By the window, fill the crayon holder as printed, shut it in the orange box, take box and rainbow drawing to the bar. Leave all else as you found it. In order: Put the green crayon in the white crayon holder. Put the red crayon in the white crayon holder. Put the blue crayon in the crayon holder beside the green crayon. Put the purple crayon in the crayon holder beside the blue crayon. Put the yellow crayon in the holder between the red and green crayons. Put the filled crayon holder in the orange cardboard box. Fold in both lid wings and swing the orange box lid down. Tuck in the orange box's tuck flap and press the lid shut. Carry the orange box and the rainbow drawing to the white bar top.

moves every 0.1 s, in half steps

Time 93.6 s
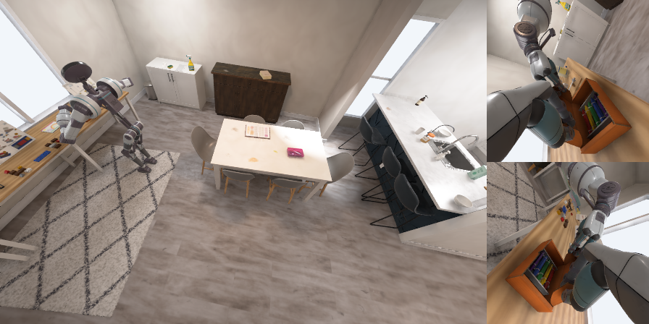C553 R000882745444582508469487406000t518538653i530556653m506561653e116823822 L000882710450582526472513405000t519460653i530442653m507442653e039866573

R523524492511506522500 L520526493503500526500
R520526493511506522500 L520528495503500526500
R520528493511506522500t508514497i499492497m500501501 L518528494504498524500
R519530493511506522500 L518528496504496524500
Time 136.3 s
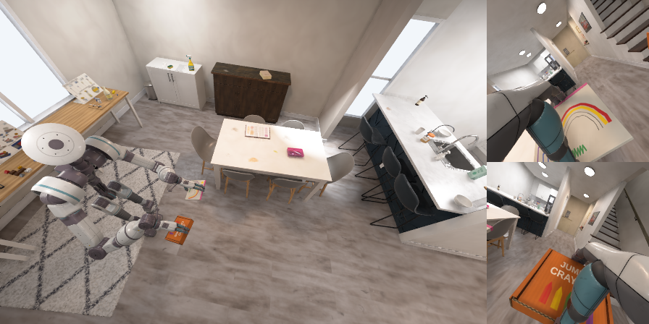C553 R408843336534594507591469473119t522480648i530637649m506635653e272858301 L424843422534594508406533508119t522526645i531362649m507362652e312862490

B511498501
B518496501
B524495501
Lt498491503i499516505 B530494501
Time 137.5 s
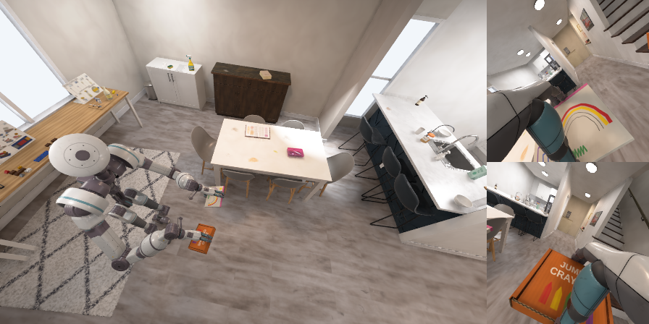C553 R454843322534594508592469474119t522480648i530636649m506635653e319858284 L469843408533594509406533507119t522527645i530363649m506363652e355862474

B569487503
B571487503
B573486504
B574486504
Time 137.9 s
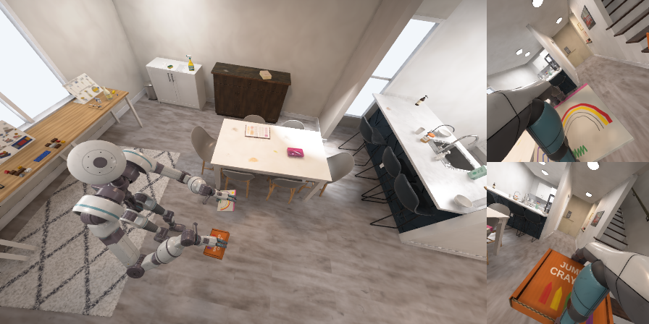C553 R487844312534594508592469475119t522480648i530636649m506635653e348858274 L501843399533594509406533505119t522527645i530363649m506363652e383862464

B575486504
B575486503
B575486504
B575486504
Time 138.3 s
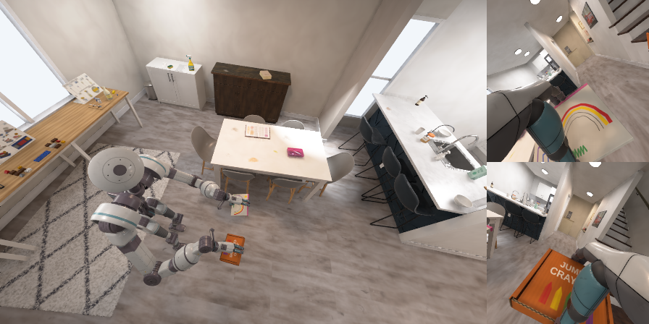C553 R518844303534594509592469476119t522480648i530636649m506635653e379858264 L531843390533594509406533504119t522527645i530363649m506363652e412862455

B574486504
B572486503
B570487503
B568487503
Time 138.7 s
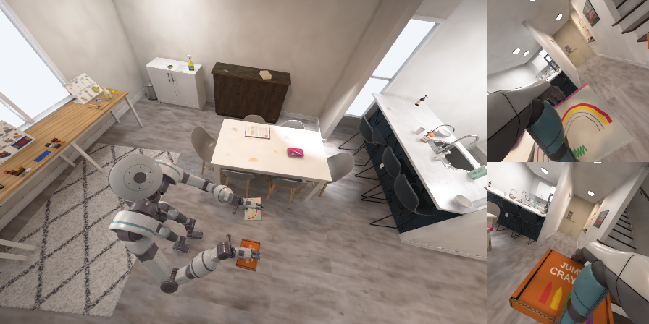C553 R544844296534594509592469477119t522480648i530636649m506635653e410858254 L556844383533594510406533504119t522527645i530363649m506363652e441862445

B565488503
B561488503
B557489503
B553490503
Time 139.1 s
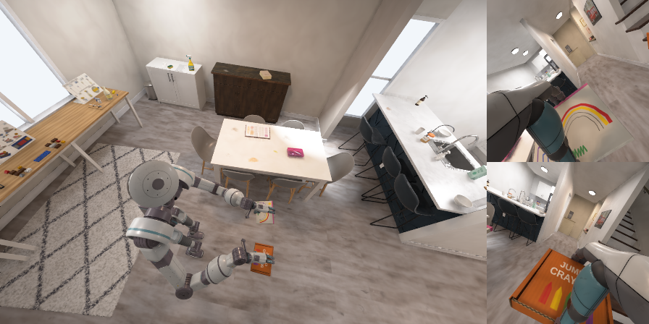C553 R570844289533594509593469478119t522480648i530636649m506635653e436858246 L581844376533594510405533503119t522527645i530363649m506363652e465862437

B549491502
B544492502
B539492502
B533493502
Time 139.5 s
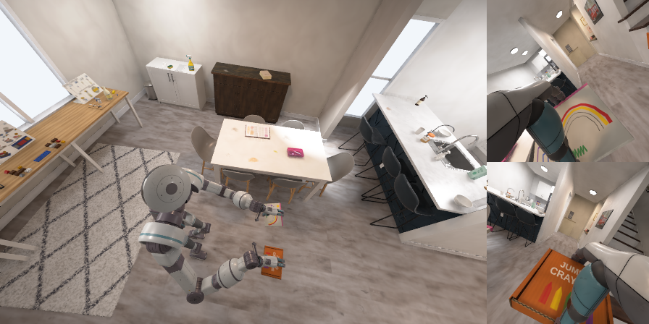C553 R591844284533594509593469479119t522480648i530636649m506635653e455858241 L601844371533594510405533502119t522527645i530363649m506363652e483862432

B528495501
B522496501
B516497501
B510498501
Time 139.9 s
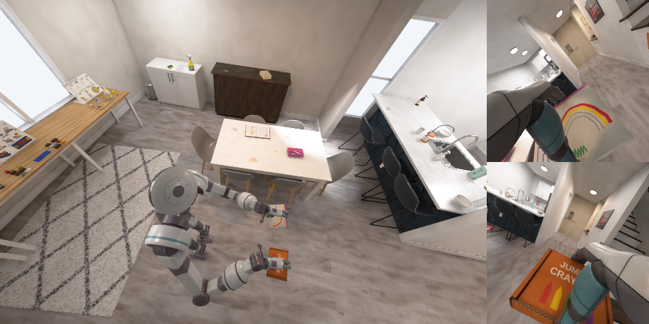C553 R599844282533594510593469479119t522480648i530636649m506635653e465858238 L609844369533594510405533502119t522527645i530363649m506363652e492862429

Lt499490502m500513502
B504500500
B508500500
B514499501
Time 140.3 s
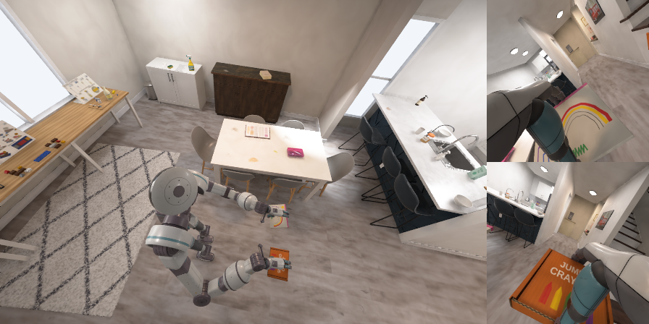C553 R601843282534594509593469479119t522480648i530636649m506635653e467858237 L611843369533594510406533502119t524526645i530362649m506362652e494862429

B521499502
Lt496491503m500514503 B528498502
Rt499510502i499487504 B534498502
B539498502
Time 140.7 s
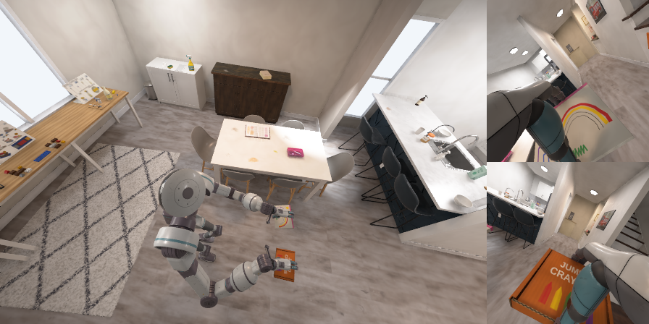C553 R614843280534594510593469480119t522480648i530636649m506635653e478858236 L623843368533594511406533501119t523527645i530362649m506363653e504862427

B543498503
B548498504
Lt496490502 B553498504
B558497504
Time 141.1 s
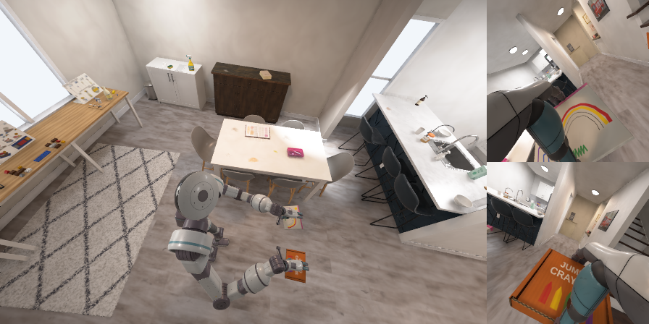C553 R635843279534594510593469481119t522480648i530636649m506635653e499858233 L643843366533594511406533500119t523527645i530362649m506363653e523862425

B562497504
B565497504
B568497505
B571496505
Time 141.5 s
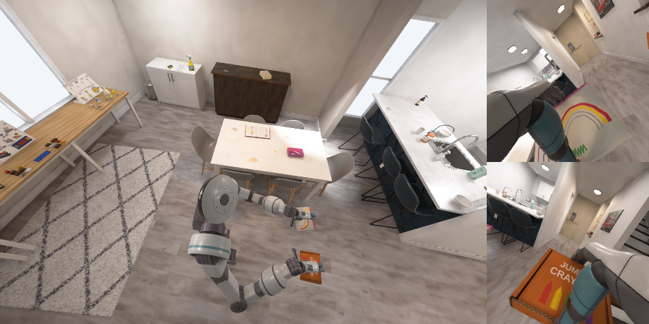C553 R663843278533594511593469482119t522480648i530636649m506635653e527858230 L671843365533594511406533499119t523526645i530362649m506362653e549862422

B573496505
B575497505
B576497505
B576496505
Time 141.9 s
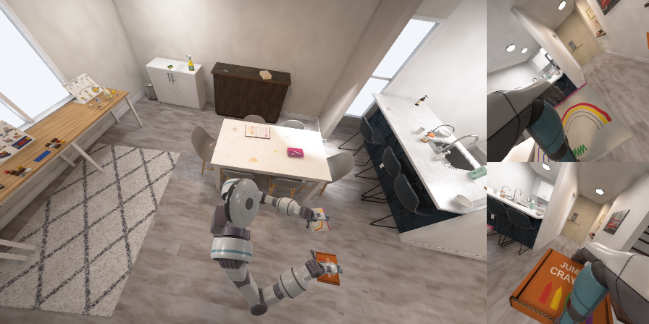C553 R695844276533594511594469483119t522480648i530636649m506635653e560858226 L702843363532594512406533498119t523526645i530362649m506362653e578862419

B576496506
B576497506
B576497505
Lt495491502i500516505m501514502 B574497505
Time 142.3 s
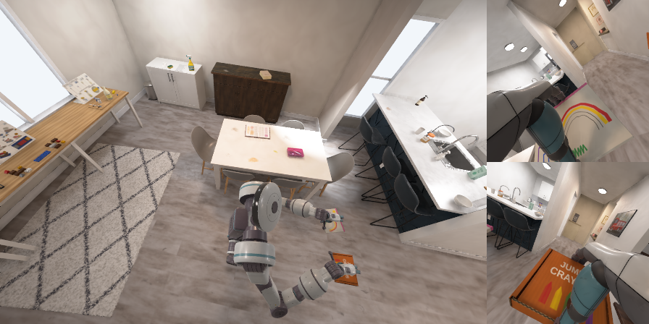C553 R728843275533594511594469485119t522480648i530636649m506635653e593858223 L733843363532594512406533496119t523526645i530362649m506362653e609862416

B572496505
Rt497510502i500487504 B570496505
B567497505
B564497504
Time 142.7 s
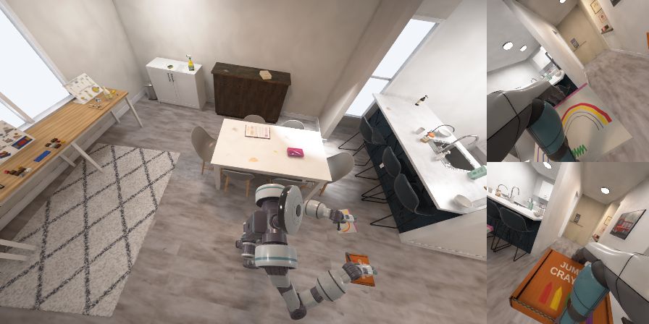C553 R758844275533594512594469486119t522479648i530636649m506635653e624858221 L761843362532594513406533495119t522526645i531362649m507362653e637862414

B560497504
B556497504
B551498504
B546498503
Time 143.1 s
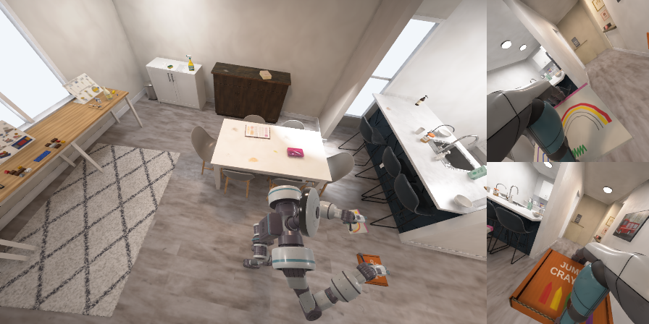C553 R781844275532594512594469487119t522479648i530636649m506635653e649858219 L784844363532594513406533494119t522526645i531362649m507362653e660862413

B541498503
B536498503
B530499502
B524499501
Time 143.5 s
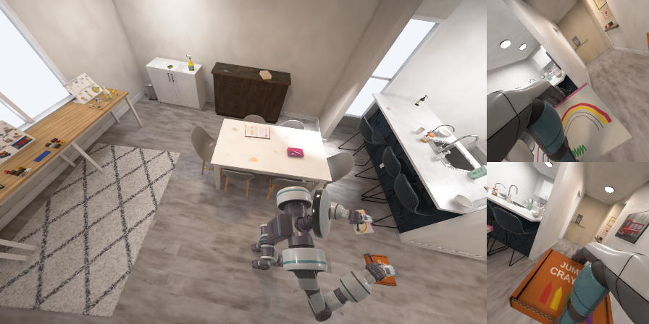C553 R796844275532594513594469488119t522479648i530636649m506635653e665858219 L798844363531594513406533493119t522526645i531362649m507362653e674862412

Lt498491502 B518499501
B512499501
B506500501
B504500501
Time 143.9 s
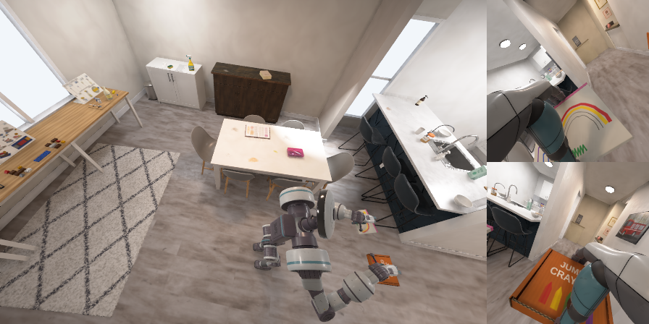C553 R800844275532594513594469488119t522479648i530636649m506635653e671858218 L802844363531594513406533493119t522526645i531362649m507362653e680862412

B508500503
B515500506
B523500510
B530500513
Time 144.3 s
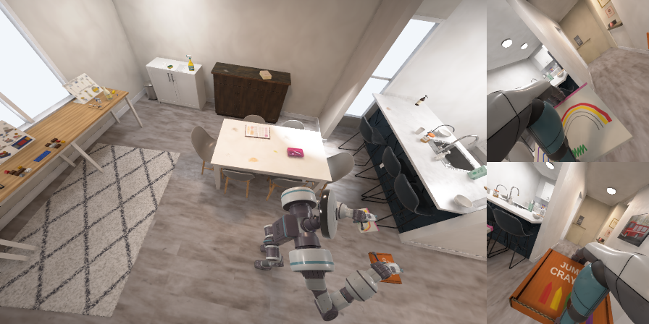C553 R807843279532594513594469490119t522479648i530636649m506635653e678858219 L807843367532594514406533491119t522526645i531362649m507362653e684862413

B537501516
B543501519
B548501521
B553501524
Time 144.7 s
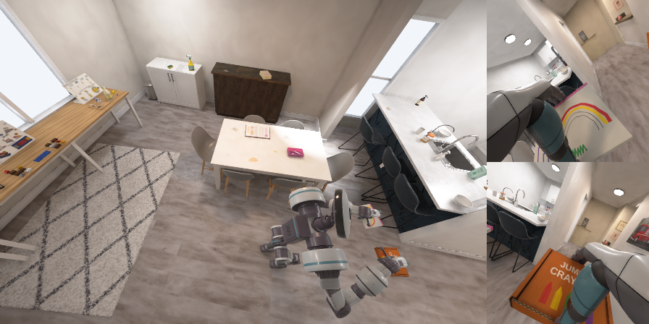C553 R828843290532594515595469495119t522479648i530636649m506635653e701858223 L823843378531594516407533486119t522526645i531362649m507362653e696862416

B559502526
B563502528
B567502529
B570502531
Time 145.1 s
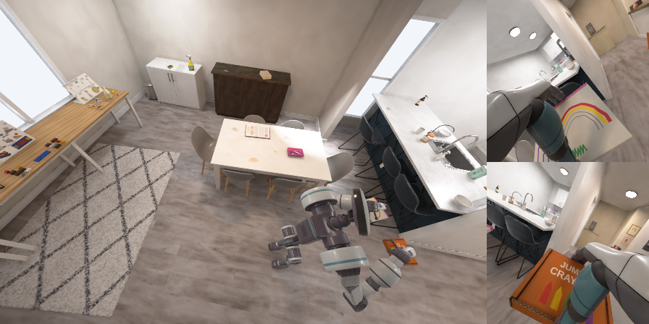C553 R857844308530594518595469503119t522479648i530636649m506635653e735858230 L845843395529594518408533478119t522526645i531362649m507362653e714862423

B572502532
B574502533
B575502533
B575503533
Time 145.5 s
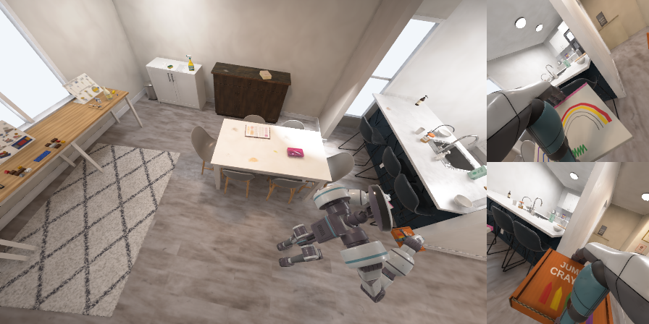C553 R889844332528594520594469512119t522479648i530636649m506635653e774858243 L868843417527594521411533469119t522526645i531362649m507362653e735862432

B575503533
B574503532
B572502532
B569502531
